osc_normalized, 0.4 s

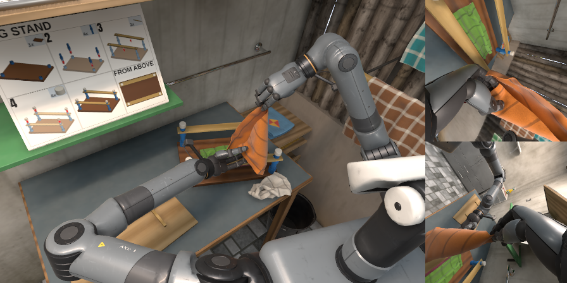R 524 -49 1235, 35 26 -90, -38 92 11, 0, tips 14 47 123, 24 53 125, 6 54 127, -13 48 121. L 518 -5 1057, 1 -95 32, -52 27 81, 24, tips 16 -26 124, 25 -67 125, 6 -68 125, -15 -69 121. Base. Camera -51 303 1730, 66 -23 -71, -27 -96 7

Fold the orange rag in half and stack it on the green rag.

[0.000, 0.000, 0.000, 0.000, 0.000, 0.000, 1.00, 0.000, 0.000, 0.000, 0.000, 0.000, 0.000, 0.000, 0.000, 0.000, 0.000, 0.000, 0.000, -0.055, 0.065, 0.068, 0.114, -0.057, -0.175, 0.67, 0.003, -0.032, -0.007, 0.000, 0.026, -0.009, 0.000, 0.008, -0.006, 0.008, 0.043, 0.000, 0.000, 0.000, 0.000]
